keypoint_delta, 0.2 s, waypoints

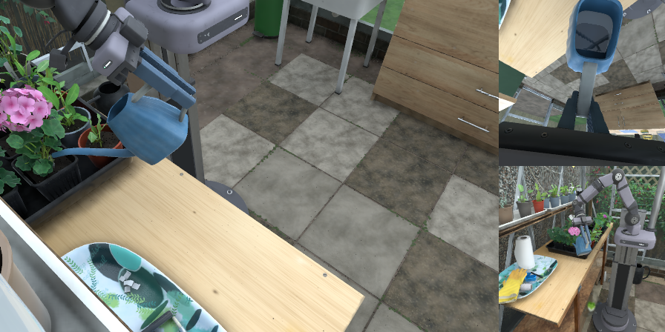R -102 421 527, 66 75 6, -9 0 100, 18. Camera 661, 2 76 65, 100 -3 0

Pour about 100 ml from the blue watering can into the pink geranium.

R499498500499500517502500481
